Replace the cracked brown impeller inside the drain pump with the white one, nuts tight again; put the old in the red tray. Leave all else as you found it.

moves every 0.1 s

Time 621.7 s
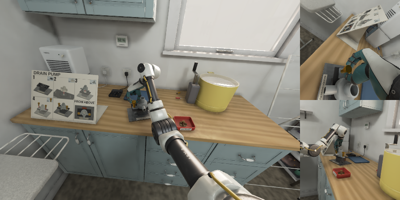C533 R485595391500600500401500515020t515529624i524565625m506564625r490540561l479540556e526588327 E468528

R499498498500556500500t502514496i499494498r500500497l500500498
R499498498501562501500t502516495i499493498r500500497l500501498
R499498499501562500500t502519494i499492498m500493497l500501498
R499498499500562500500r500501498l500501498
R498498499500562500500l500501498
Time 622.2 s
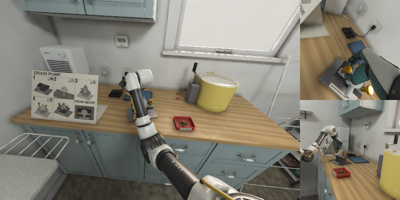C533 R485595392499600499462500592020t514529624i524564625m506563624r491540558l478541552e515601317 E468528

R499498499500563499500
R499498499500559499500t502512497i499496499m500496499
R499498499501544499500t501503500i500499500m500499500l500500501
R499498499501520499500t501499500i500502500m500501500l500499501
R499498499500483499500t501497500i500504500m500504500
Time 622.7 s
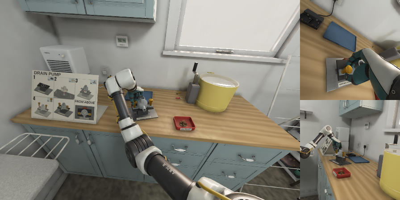C533 R485595392499600500528500596023t513527625i524565625m506565625r491541557l478541552e502597311 E468528

R499498499500453499500t501497500i500504500
R501498499500440499500
R501498499500438499500
R500498499500439500500m500501500r500499501l500500501
R500498498500439500500t501506500i500497500m500497500r499499509l501498507
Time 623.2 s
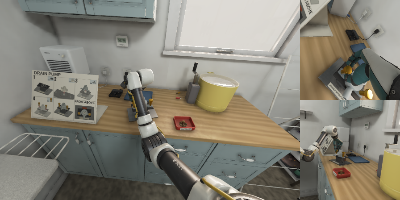C533 R485595392501600500436501577029t514524625i524568625m506568625r491540558l478541553e516600318 E468528

R500498498500438501500t501507500i500496500m500496500
R500498498500437501500i500496500
R500497499500449501500t500500499i500496500m500496500r500501502
R499497499500468501500t500507498i499498499m500499499
R499498498500502501500t500514496i499495498m500496498r500501498l500501498
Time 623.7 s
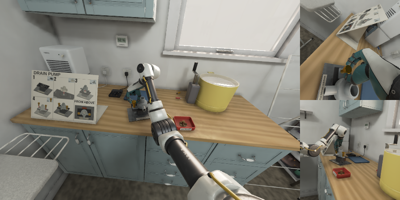C533 R484595392501600500400501509022t515527625i524565625m506564625r490540566l479539559e525588327 E468528

R500498498500535501500t501519495i499494498m500495498r500500497l501500497
R500498498500556501500t501516496m500496499r500500497l501500497
R499497498500563500500t503516495i499493498m500495498r500500497l501500497
R498498499500563500500t503518495i498492498m499493497r500500497
R498498499500563500500t504519494l500500498
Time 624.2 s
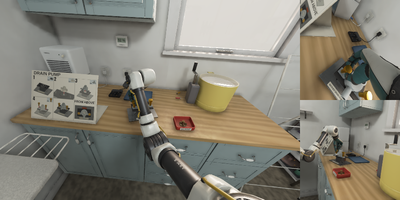C533 R485595392500600499447500584020t513529624i524564625m506563624r490540561l479539555e518600319 E468528

R499498499501562500500r500500497l500500498
R499498499501564499500l500500498
R499497499501557499500t503511497i500496499m500497499r500500499l500500499
R499497499501542499500t500501500i500499500m500499500r500500501l500500501
R499497500501513500500t500498500i500502500m500502500
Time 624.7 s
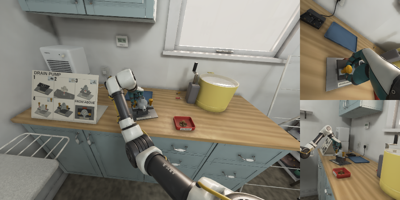C533 R485595392500600500530500595021t512527624i524565625m506564625r490540560l479539554e502597311 E468528

R499498500500477500500t501496500i500504500m500504500
R500498499500450500500i500504500m500504500r500500501
R501498498500439499500
R501497498501438500500t500499500m500501500
R500498498500439500500m500501500r500500502l501500502
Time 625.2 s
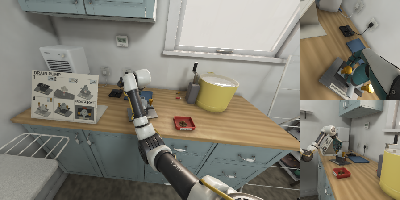C533 R485595392500600500449500586029t513524624i524569625m506568625r490540561l479539555e513601316 E468528

R499498498500439500500t502506500i500496500m501496501r500500505l500500505
R499498498500437500500
R500497498500438501500i500496500l500500503
R500497499500452502500t500500499i500495500m500496500
R500497499499474502500t500507498i500498499m500497498
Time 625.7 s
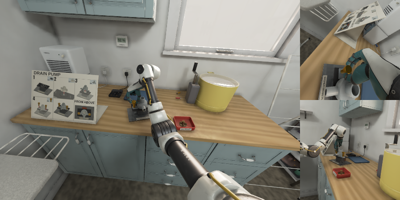C533 R484595392500600501401500511023t516526625i524564626m506564626r490540566l479539560e525589327 E468528

R500498498499509500500t500514496i499495498m500494497r500500497l500500497
R500498498500540500500t501521494i499493497m499493496l501500497
R499498498501558500500i498492498r500500497
R499498498501563500500r500500497l501501498
R499498499500563500500t503518495r500500497l501500498
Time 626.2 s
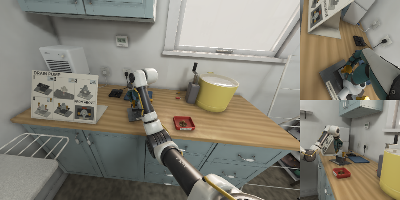C533 R484595392500600500433500575020t514529624i523564625m505563624r490540562l479540556e521599321 E468528

R499498499500562500500l500500498
R499498499500563500500t504518495r500500497l500500498
R499498499500565499500t504517495m500494498
R499497499501555499500t502508498i500496499m500497499r500500499
R499497499501537498500t500499500i500501500m500501500r500500502l500500501
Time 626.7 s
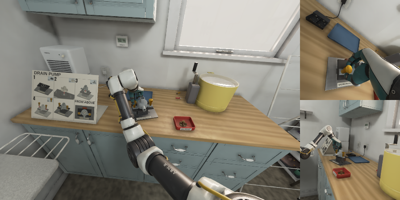C533 R485595392499600500525500597020t514528624i523564625m505563625r491540559l479540554e503598312 E468528

R499498499501504499500t500498500i500503500m500502500r500500502
R499498499500469499500t501496500i500505500m500504500
R500498499500446500500
R501498499500439500500i500502500l501500500
R501497499500440500500m500502500r500500502l500500501
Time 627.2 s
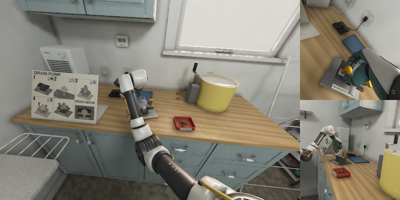C533 R485595392500600500464500593029t514524624i523569625m505567625r491540561l479540555e510600314 E468528

R500498498500440500500r500500503l500500502
R499498498500438500500t501505500i500496500m501496500r499501505l500499505
R499498498500436501500m501496500
R500497498500441501500i500496500
R500497498500456501500t500499500i500496500m500496500r500500501
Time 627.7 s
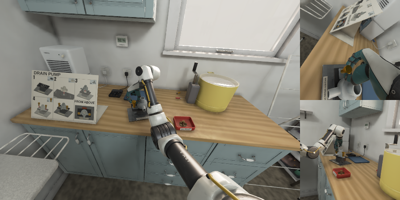C533 R484595392501600501402501519023t516526624i523565625m506565625r490540566l479539560e525592326 E468528

R500498498500481501500t500501500i500499500m500500501
R500498498500516501500t500509498i500497499m500497499r500500498l500500498
R500498498500545500500t501517496i499494498m500495498r500500497l501500497
R500498498500560500500t502519494i499492497m500493496
R499498498500563501500t503517495r500500497l501501497
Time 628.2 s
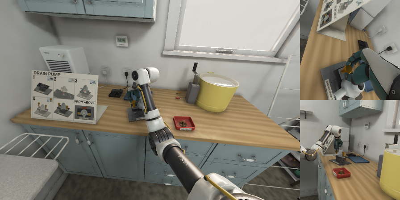C533 R485595392500600500422500562020t514529624i524564625m506563625r490540564l479539557e523597322 E468528

R499498499500563501500t503518495i499490498m499491497r500500497
R498497499500562500500l501500498
R499498499500562499500t504518495i498491498r500500497l500500498
R499498499500563499500t504516496i498493498m500494498
R499498499501551499500t502507499i499497499m500498499r500500499l500501500
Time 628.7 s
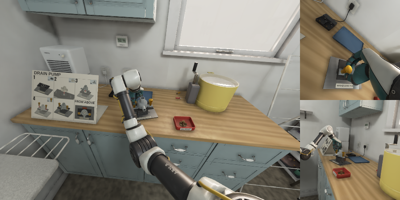C533 R485595392499600499514501599020t513528624i524563625m506562625r490540560l479540554e505599312 E468528

R499498499501533499500t500499500i501501500m500501500r500500502l500500501
R499498499500497499500t500498500i501503500m500503500r500500502
R499498499500463499500t501496500i500505500m500505500
R500498499500443499500
R501498498500439500500i500503500
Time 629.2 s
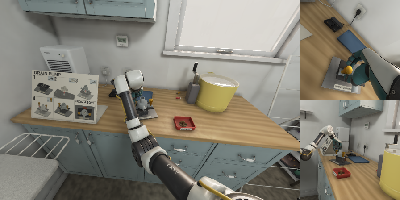C533 R485595392500600500490500600028t513524624i524568625m506567625r490540561l478540555e507600313 E468528

R500497498500439500500t501500500i500502500m500502500r500500502l501500502
R499498498500439500500l500500502
R499498498500438500500t502506500i499495500m501496500r500500504l500499504
R500498498500436501500t501506500
R500497498500443501500i500495500
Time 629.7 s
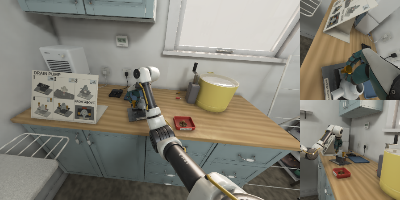C533 R485595392501600500405501532023t515527625i523565626m507565625r490540565l478539559e524595324 E468528

R500496499500459502500t500501500
R499497499500477501500t500507498i500496499m500498499
R500497498500490501500t501515496i499493498m499495498r500500497l501501498
R500498498t501520494i498491497m499493497
Rr500500497l501501497
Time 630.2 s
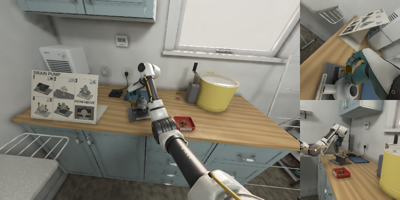C533 R485595392500600500400500503020t515529624i524564625m506563624r490540563l479539557e526587328 E468528

Ri498490497m500492497r500500497l501500497
R499497498500503500500i499490497r500500497
R499498499500522499500r500500497l500500498
R499498499500544499500r500500497l500500498
R499498498500558500500
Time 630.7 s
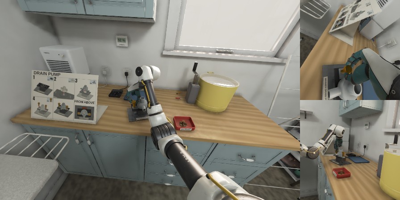C533 R485595392501600500404501529020t515528624i524564625m506563624r490540559l479540554e525592325 E468528

R499498498500563501500t502519494r500501498l500501498
R499498499501563500500
R499498499501563500500
R499498499500563500500r499501499l500501499
R499498499500564500500
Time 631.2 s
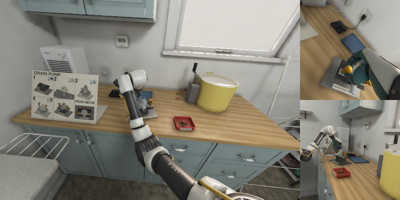C533 R485595392499600499488501599020t514528624i524563625m506563624r490541557l478541552e510601314 E468528

R499497499500556499500t502510498i499496499m500497499
R499497499501539498500t501500500i500501500m500499500r501499501l500499501
R499498499501509499500t501498500i500502500m500502500
R499498499500473499500t501496500i500504500m500504500
R500498499500448500500i500504500m500504500
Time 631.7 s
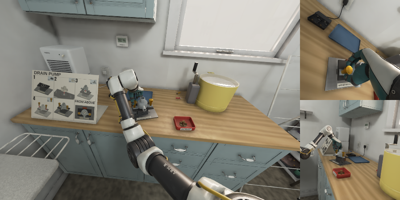C533 R485595392500600500507500600026t514525625i524566625m506566625r491540558l478540553e503598311 E468528

R501498498500439500500
R501498498501438500500i500502500m500502500r500500502l501500502
R500498498500438500500i500502500l501499504
R499498498500439500500t501507500i500496500m500496500r499500508l501499507
R500497498500437500500t501506500l500499505
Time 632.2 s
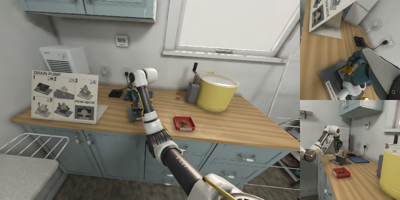C533 R484595392501600500418501557026t515526625i524567625m506567625r491540563l479539558e521598321 E468528

R500498498500440501500t501506500
R500497499500454501500t500500499i500495500m500496500
R500498499499477501500t500508498i499497499m500498499r500501499
R500498498500512501500t500515496i499494498m500496498r500500497l500500498
R500498498500543500500t501521494i498493497m500494497l501500497
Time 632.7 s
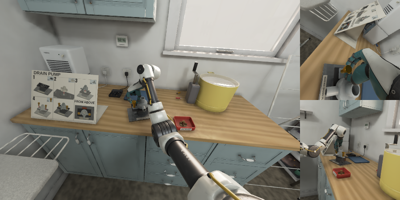C533 R485595392500600500403500524020t515528624i524564625m506564624r490540564l479539558e526590327 E468528

R499498498500559500500t501519494i498492497r500500497
R499498499500563501500i498491497m500493497r500500497l501501497
R499497499501563501500t503518495r500500497
R499497499501562500500i499491498r500500497l500500498
R499497499500563499500r500500497l500500498
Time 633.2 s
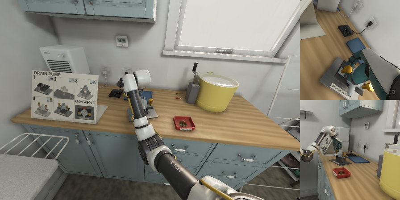C533 R485595392499600500470500596020t514529624i524564625m506563624r490540560l479540555e513601316 E468528

R499498499500564499500t503517495i499492498m499494498
R499497499501554499500t501508498i499497499m500497499r500500499
R499497499501535499500t501500500i500501500m500501500r500500502l500500501
R499498500501501499500t501497500i500503500m501503500r500500502
R499498499500467499500t501496500i500505500m500504500
